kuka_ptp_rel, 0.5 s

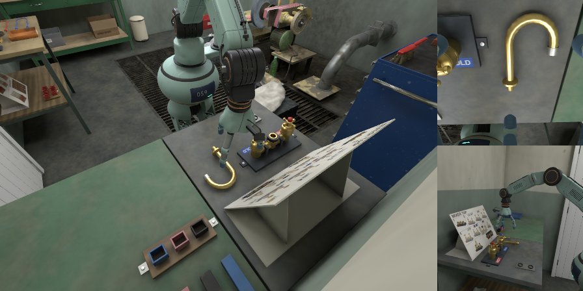R joints 18 46 68 1 64 105, 588 -191 142, -3 0 -100, -54 -84 2, 137, tips 0 -77 147, 66 38 147, -66 38 147. Torso joints 318. Base. Camera 919 -479 600, -57 39 -72, 57 82 0

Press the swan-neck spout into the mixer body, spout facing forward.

PTP_REL {A1 2.52, A2 6.85, A3 -2.99, A4 0.14, A5 -3.25, A6 44.01}
GRIP(136.9)
